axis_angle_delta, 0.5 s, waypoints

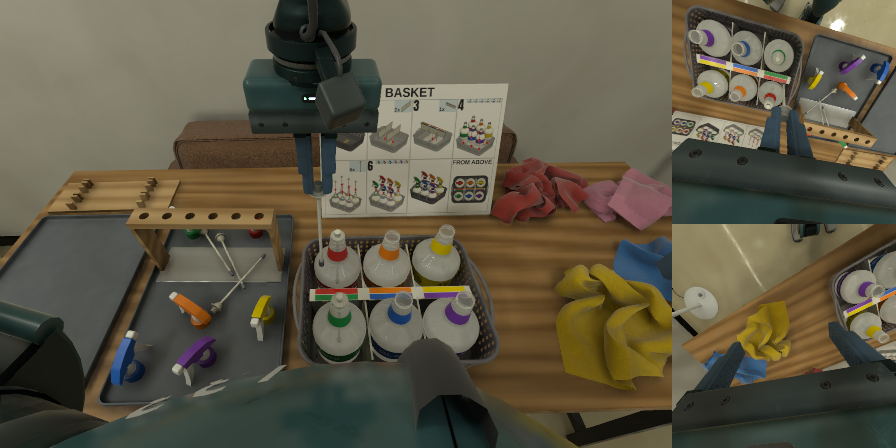R 363 -315 1119, 0 0 -100, 0 100 0, 110. L 363 110 1148, 0 1 -100, -29 96 1, 9. Base. Head 15 48. Camera 106 20 1377, 65 17 -74, 26 -97 0

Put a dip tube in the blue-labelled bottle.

right position: 0.0 0.0 0.0; rotation: 1.00 0.00 0.00 0.1
left position: -1.3 -12.8 -0.6; rotation: -0.07 0.02 -1.00 7.4; gripper: 0.7
base: 0.0 0.0 0.0
